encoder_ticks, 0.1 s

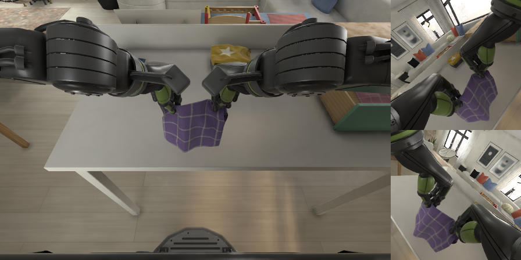R joints 94 41 -75 136 65 -84 77, 382 -49 1074, 6 14 -99, 93 35 11, 0, tips 12 53 120, 21 42 122, 0 56 126, -11 42 119, -28 49 110. L joints 107 42 -89 136 67 -75 82, 383 50 1074, 6 -13 -99, -94 33 -10, 0, tips 16 -39 125, 22 -54 126, 4 -51 127, -13 -47 121, -28 -49 109. Torso joints 417. Base. Head 0 54. Camera 96 0 1376, 59 0 -81, 0 -100 0
3122,2516,1197,3598,2787,1097,2924,0,12,53,120,21,42,122,0,56,126,-11,42,119,-28,49,110,3271,2529,1041,3596,2814,1198,2981,0,16,-39,125,22,-54,126,4,-51,127,-13,-47,121,-28,-49,109,417,0,0,2048,2048,2662

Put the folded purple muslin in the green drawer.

3121,2519,1197,3599,2787,1098,2923,0,21,85,98,18,24,111,5,41,118,-11,42,119,-28,49,110,3271,2526,1041,3595,2814,1198,2982,0,21,-84,97,19,-26,112,5,-35,118,-13,-47,121,-28,-49,109,417,0,-7,2048,2048,2662
